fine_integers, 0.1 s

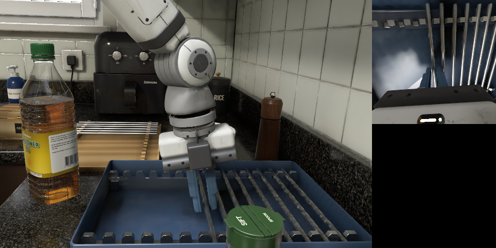R 627 222 947, 17 0 -98, 98 -3 17, 14. Base. Camera 548 -226 1199, 10 96 -26, 100 -9 3
62726,22185,94658,21566,21024,1828,1414,0,0,0

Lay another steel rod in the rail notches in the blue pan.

62258,22467,97024,21656,20927,1816,2261,2,0,0
